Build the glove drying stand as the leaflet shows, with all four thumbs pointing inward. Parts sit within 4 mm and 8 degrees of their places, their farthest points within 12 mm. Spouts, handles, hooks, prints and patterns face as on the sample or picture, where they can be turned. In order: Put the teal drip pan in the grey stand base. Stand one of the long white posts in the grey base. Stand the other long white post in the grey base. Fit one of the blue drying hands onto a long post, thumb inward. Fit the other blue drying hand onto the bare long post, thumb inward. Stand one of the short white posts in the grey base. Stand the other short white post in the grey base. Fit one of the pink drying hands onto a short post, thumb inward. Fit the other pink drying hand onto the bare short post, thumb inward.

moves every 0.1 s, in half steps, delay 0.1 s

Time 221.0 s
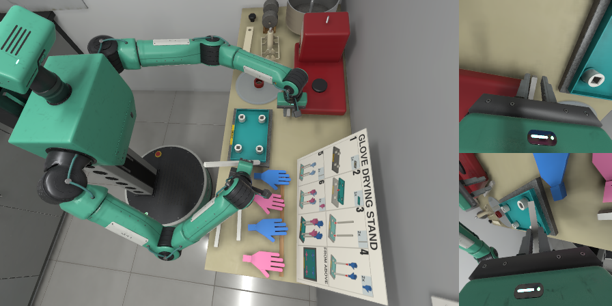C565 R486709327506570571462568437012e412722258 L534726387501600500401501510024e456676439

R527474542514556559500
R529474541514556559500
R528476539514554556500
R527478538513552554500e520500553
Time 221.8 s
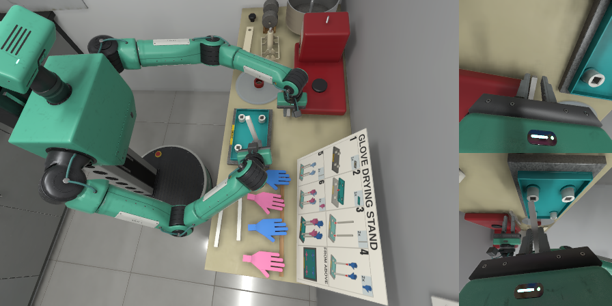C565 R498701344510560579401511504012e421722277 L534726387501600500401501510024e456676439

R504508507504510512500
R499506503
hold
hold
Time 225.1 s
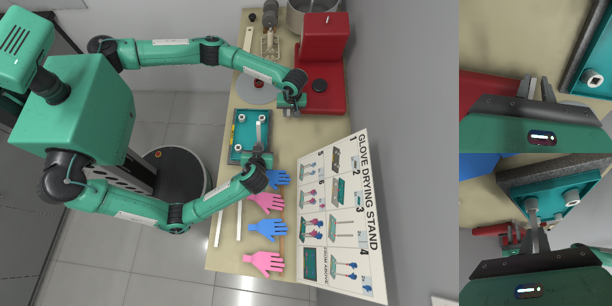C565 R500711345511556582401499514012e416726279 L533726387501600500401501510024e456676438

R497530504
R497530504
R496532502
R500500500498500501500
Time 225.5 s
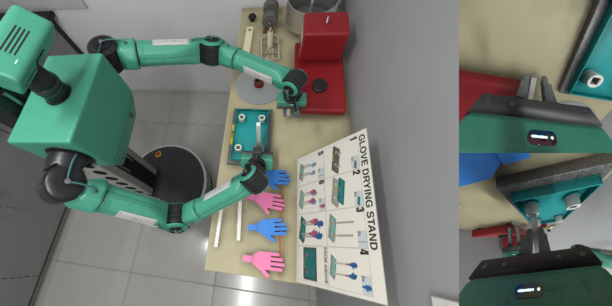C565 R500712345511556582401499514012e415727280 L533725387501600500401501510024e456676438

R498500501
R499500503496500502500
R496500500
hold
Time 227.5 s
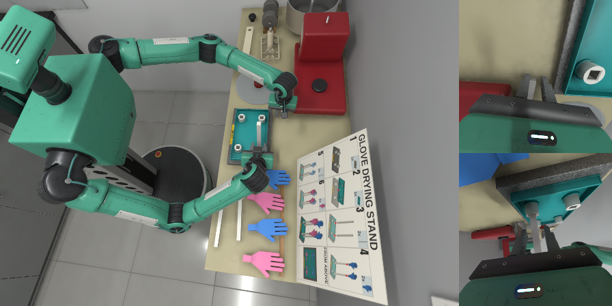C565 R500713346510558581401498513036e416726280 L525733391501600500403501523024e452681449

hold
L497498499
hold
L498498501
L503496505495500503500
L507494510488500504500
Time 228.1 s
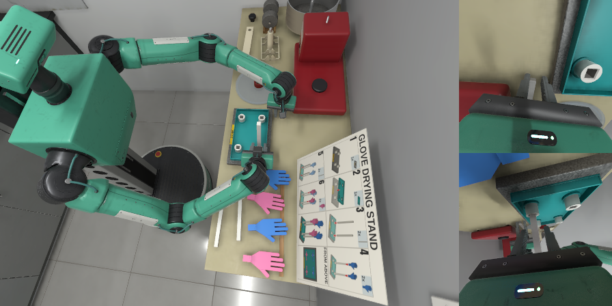C565 R500713346510558581401498513036e416726280 L525733391500600499403500524024e452681449

L508494519478500505500
L510494527470500507500
L509492534464500508500
L506494533460500510500
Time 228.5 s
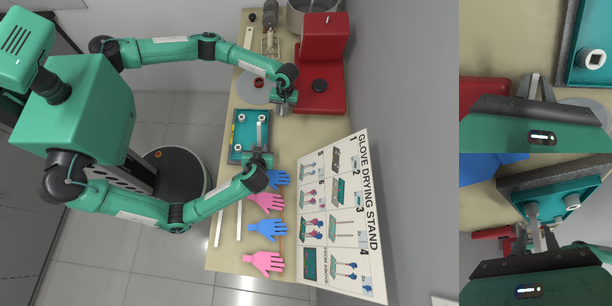C565 R500713346510558581401498513036e416726280 L527732395496599485403500524024e450682453

L506496536460500510500
L507496535460500510500
L506498533464500508500
L504500528470500507500
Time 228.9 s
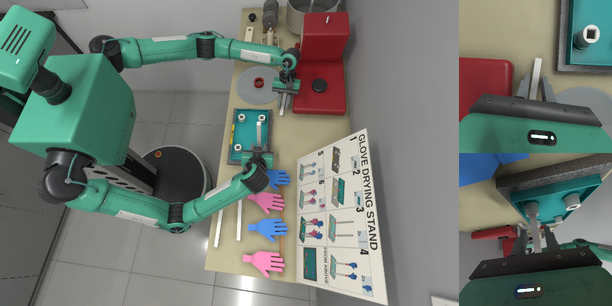C565 R500713346510558581401498513036e416726280 L529731402489589456403500524024e447685457

L501502518479500507500
L501502511487500505500
L500500504494500501500
L498498501497500499476
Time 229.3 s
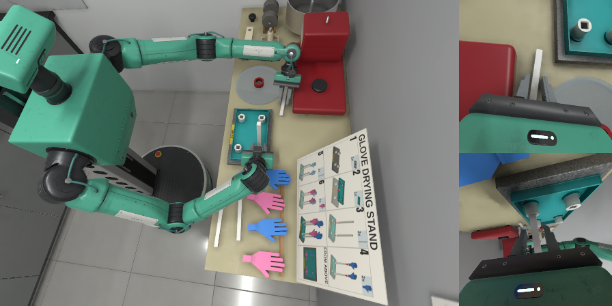C565 R500713346510558581401498513036e416726280 L530732407485579441403500524024e447687457

L497496499
hold
hold
hold
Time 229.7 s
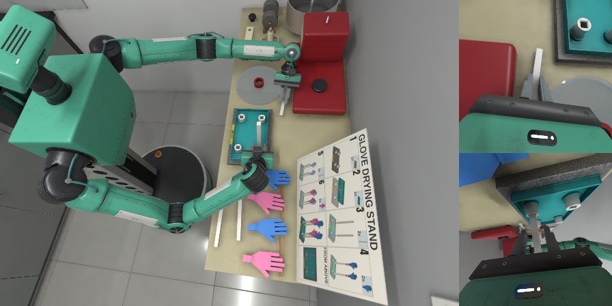C565 R500713346510558581401498513036e416726280 L530732407485579440403500524012e446687457

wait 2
R496490488498500496500 L496486497502496504500
R491484475493498492500 L494472497502490508500
R487482464482490480500 L489460492503476519500
R483484459469484469508 L484456488503462530500
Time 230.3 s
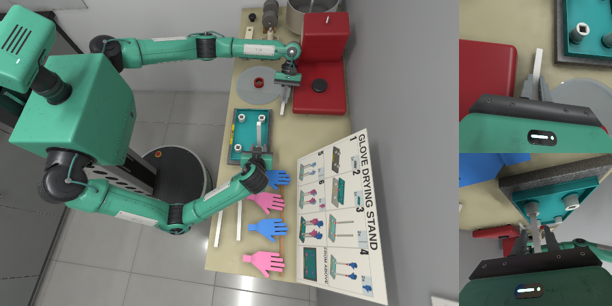C565 R499711343511560580401501513036e416726278 L530729407485579440402497521012e446686458

R482492462459476458500 L482456483505448543500
R485502467455470454500 L478462480506440549500
R488510470452466453500 L475466479508438553500
R489512472450462454500 L475470479506438553500e494510506
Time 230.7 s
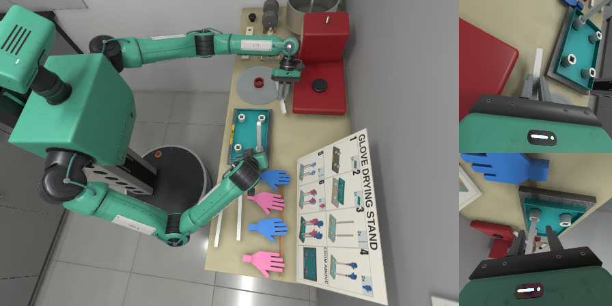C565 R496710336519576563405530492044e417721267 L527721404484576437406468485012e445686461

R490514473449460457500 L475472479507438555500
R493516474450460461500 L473474480507438555500
R495518473449458464500 L473474480507438555500
R496518475447456465500e505472468 L474474478508440557500
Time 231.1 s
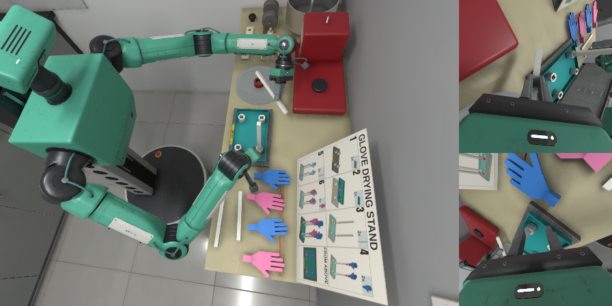C565 R494714330531587538427547451044e419715257 L522715400483573433443438447012e442687465

R496518475445456466500 L472474479508440557500
R498516476444458469500 L472474479508440557500
R500516475445460473500 L472474479506440558500
R500516475447462474500 L472476479506440558500
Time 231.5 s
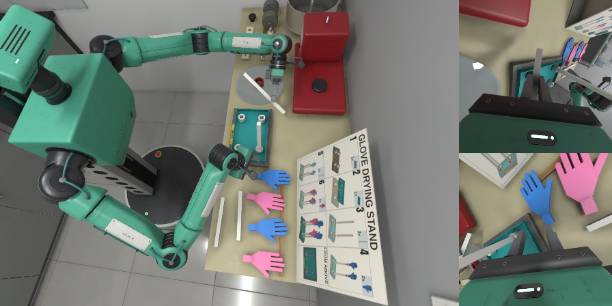C565 R494718325545588514460534415044e420709249 L516710395484569430501429430012e440688469

R502516478455468479500 L472476479506442558500
R502516483465476485500 L473474476506442561500
R503516489477486492500 L474472478506442561500
R503518494489494497500 L474474478505442559500
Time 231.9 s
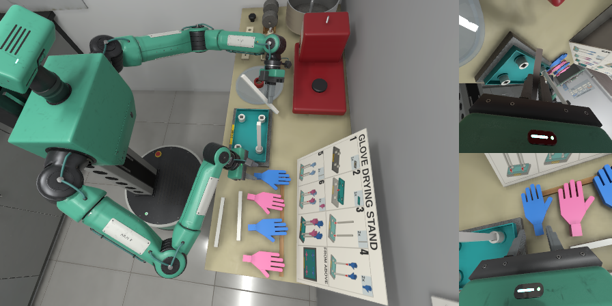C565 R495722320558582495487504401044e421703244 L510704390486565426565449444012e437688474

R503510496 L475476479504446557500
L476480481504450554500
L480488484504458546500
L483496486503468535500
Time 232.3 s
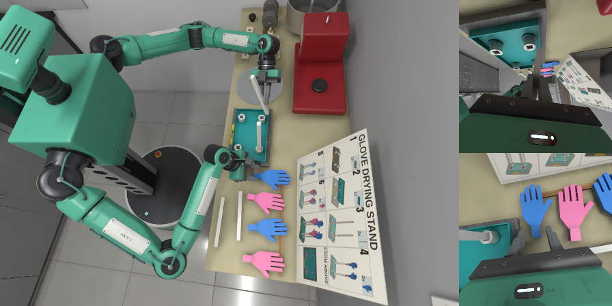C565 R496724320558581494488501401044e421703244 L505700386489563423596485475012e434687477

L491504491501480522500
L494510494499490512500
L496508497500496504500
hold
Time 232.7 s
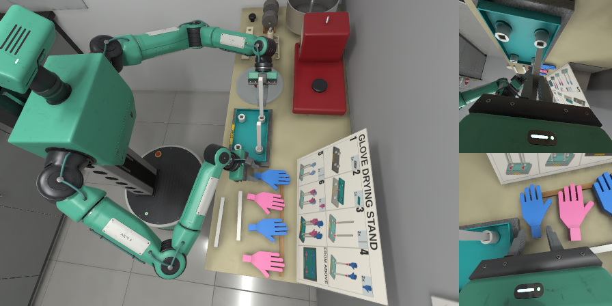C565 R496724320558581494488501401044e421703244 L504701384491562422599499487012e434687478

L497498499500500500500
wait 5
R498500496
hold
hold
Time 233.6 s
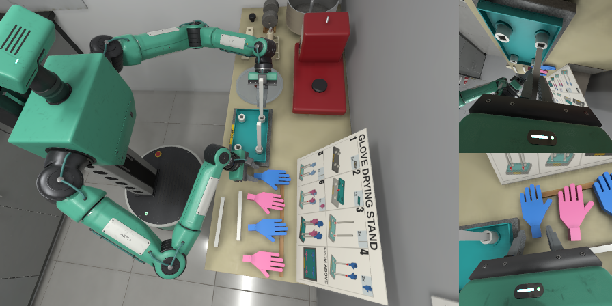C565 R496724319558581494488501401044e421703244 L504702384491562422599500488012e433687478

hold
hold
L500502500
L500506500
L500508500498500501500
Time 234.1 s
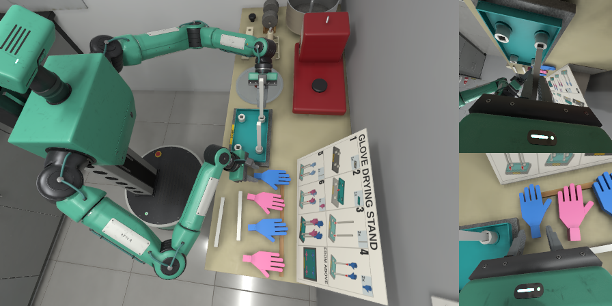C565 R496724319558581494488501401044e420703244 L504702384490562422599500488012e434687478

L500508500
L497508499
L497510499
L497510499
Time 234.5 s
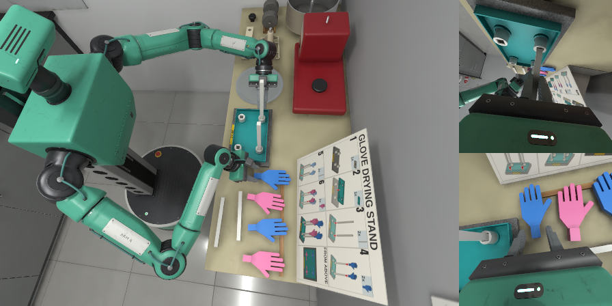C565 R496724319558581494488501401044e420703244 L504705384490561421599500488012e433689478

L497510499
R498498501 L497512499
L497516499
L497518499
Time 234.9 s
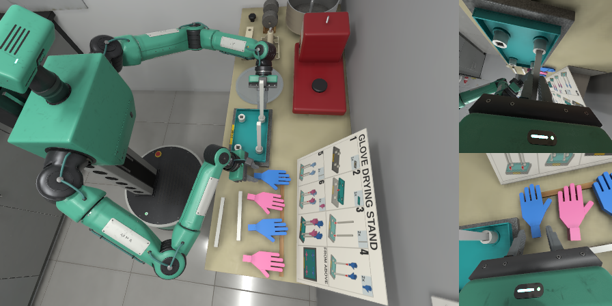C565 R496724319558581494488501401044e421703244 L504706384491560421599500488012e433689478

L497520499
L497522499
L496524497
L496524497
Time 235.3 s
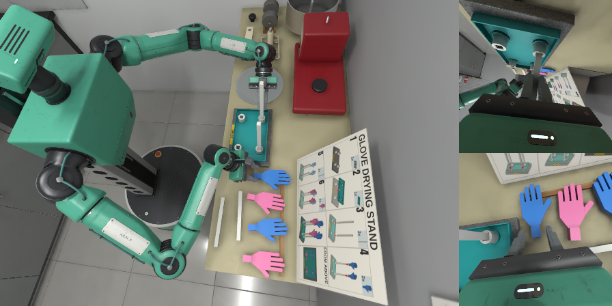C565 R496724319558581494488501401044e421703244 L504708384491560420599500488012e432690478

L496524497
R499498498 L496524497
L496524497
L497522499
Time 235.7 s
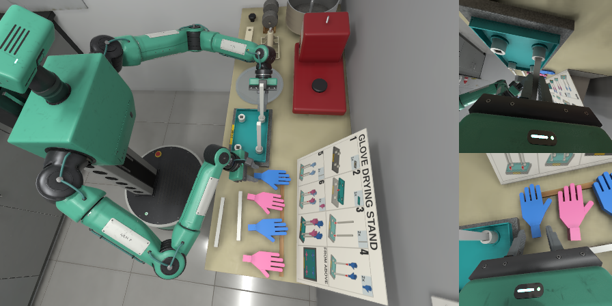C565 R496724319558581494488501401044e421703244 L504710384491560421599500488012e432691477

L496522497
L496524497
L496524497
L497528499
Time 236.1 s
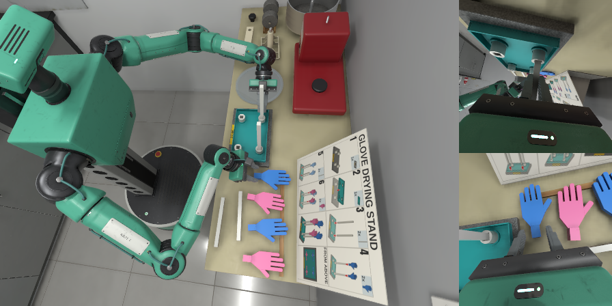C565 R496724319558581494488501401044e421703244 L504712384491560420599499488012e432692477

L496532497
L499500498503500501500
hold
hold
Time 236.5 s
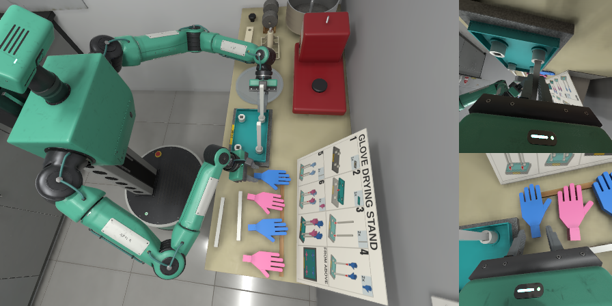C565 R496725319558581494488501401044e421703244 L504712384490560421599500488012e432692477

hold
hold
hold
R502508499 L495500498503500501523
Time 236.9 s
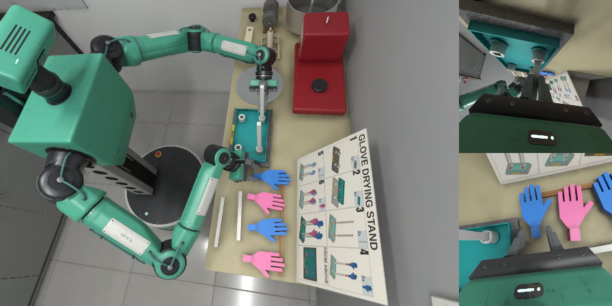C565 R496724319558581494488501401044e421703244 L505712384491560421599500488012e432692477

R504520500
R505526502500498500500
R505526502
R503520501
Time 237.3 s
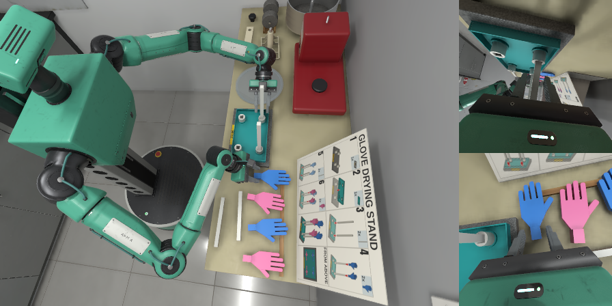C565 R497729320558581494489501401044e420704244 L504712384490561421599500488035e432691477

R499512498
R497506499
hold
hold
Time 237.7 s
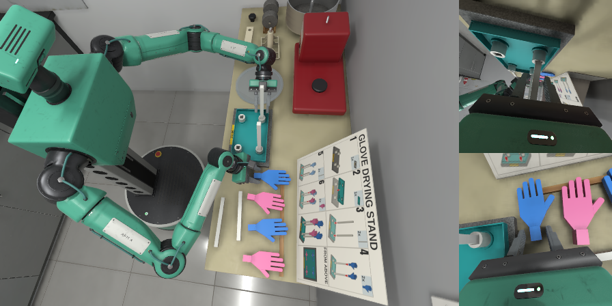C565 R497731320558581494489501401044e419706245 L504712384490561421599500488035e432691477

R498498501500500500460
R498498501500500500460
R499498498500500500464
hold
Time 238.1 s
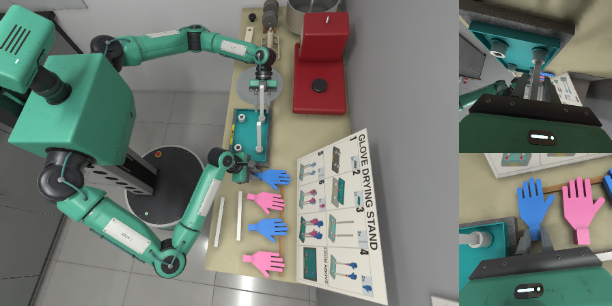C565 R497731320558581494489501401021e419706245 L504712384490561421599500488035e432691477

hold
hold
R497486499501498497500 L499488507499502498500
R496470497500496496500 L500474513
R493444495498486492500 L500444509499506494500
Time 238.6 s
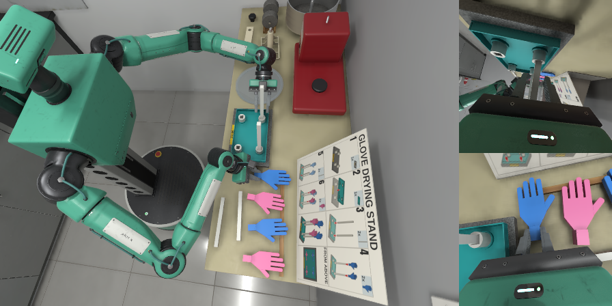C565 R497730320559581495490501401020e419705244 L504711385490561421599500487035e432690478

R487424493495474487500 L500416496500510487540
R483408489494460481500 L496398472501514481540
R479402486492452477500 L492392452502518478540
R478400485492448473500 L488394436503522476520
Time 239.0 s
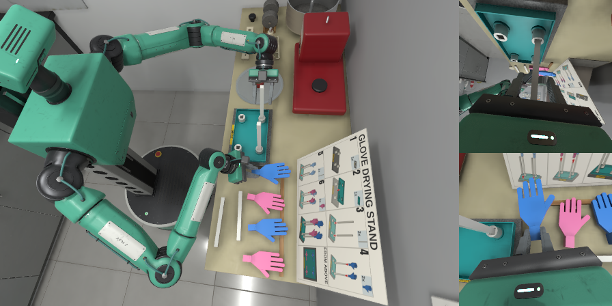C565 R495713318568573506513497401020e416696233 L504693382490562422597490479072e438682475

R475402484493448470500 L486400428505522475500
R474402485495448469500 L482408421507522476500
R472402486495450469500e446438429 L480412417509522475500
R474404485496454468500 L481416415512522475500
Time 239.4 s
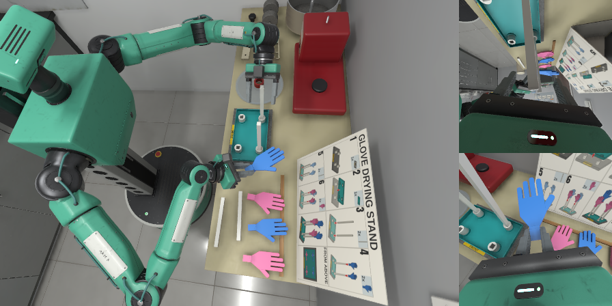C565 R490694315575560527543486411020e409688221 L502674369489566426590475465081e445675468

R475410487497460470500 L482418416516522475500
R478424489499468473500 L482424416518522479500
R482440492499474478500 L482432421517522482500
R487460493500482484500 L487446434515518485500
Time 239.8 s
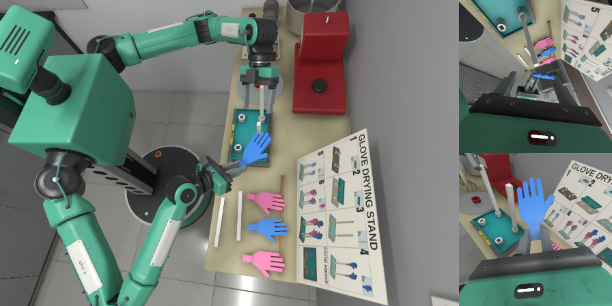C565 R485675312576544549563471428020e397676209 L498657350490576436577466447081e456660451

R492474498501490490500 L490460448512512489500
L493478465508508493500
R497496504 L496492480504504495500
L498498492
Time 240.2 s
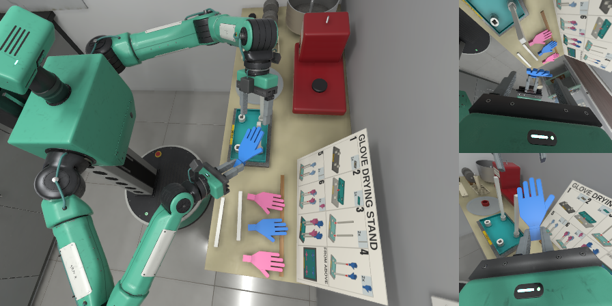C565 R483669311574537556567466434020e393673206 L496648337490583445568466435081e460648436

hold
hold
R498498501
hold
hold
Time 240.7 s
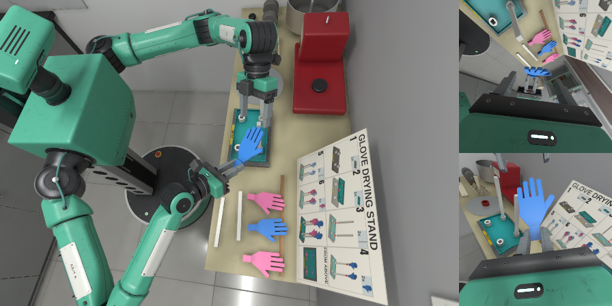C565 R483669311574538555567466433020e393673206 L496648336491583446568465435081e460648436

hold
hold
hold
R497498506 L498498505
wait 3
